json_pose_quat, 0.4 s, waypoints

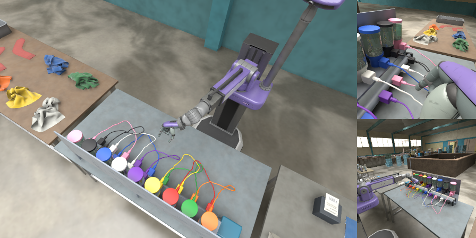R 734 -200 278, 54 2 -84, 5 -100 1, 32, tips 15 13 122, 15 83 123, 6 36 87, -9 31 79, -18 32 70. Base. Camera 1198 125 1309, -50 -26 -83, -54 84 6
{"arm": {"position": [0.734, -0.200, 0.278], "rotation": [0.002, -0.959, -0.027, -0.283], "gripper": 0.032, "thumb": [0.015, 0.013, 0.122], "index": [0.015, 0.083, 0.123], "middle": [0.006, 0.036, 0.087], "ring": [-0.009, 0.031, 0.079], "little": [-0.018, 0.032, 0.070]}, "base": [0.000, 0.000, 0.000]}

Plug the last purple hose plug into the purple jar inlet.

{"arm": {"position": [0.726, -0.200, 0.283], "rotation": [0.002, -0.959, -0.027, -0.282], "ring": [-0.009, 0.031, 0.077], "little": [-0.018, 0.033, 0.071]}}
